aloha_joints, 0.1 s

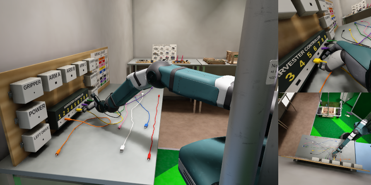R joints -34 76 54 -19 73, 748 509 69, 25 86 -45, 96 -27 0, 10, tips 16 29 125, 16 64 126, 6 43 73. Torso joints 635. Base. Camera -289 388 491, 93 -18 -31, -19 -98 -1
[-0.594, 1.322, 0.940, -0.328, 1.279, 0.10, 0.016, 0.029, 0.125, 0.016, 0.064, 0.126, 0.006, 0.043, 0.073, 0.635, 0.000, 0.000, 0.000]

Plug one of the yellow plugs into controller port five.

[-0.595, 1.322, 0.937, -0.325, 1.280, 0.06, 0.015, 0.035, 0.125, 0.016, 0.059, 0.126, 0.006, 0.043, 0.074, 0.635, 0.000, 0.000, 0.001]
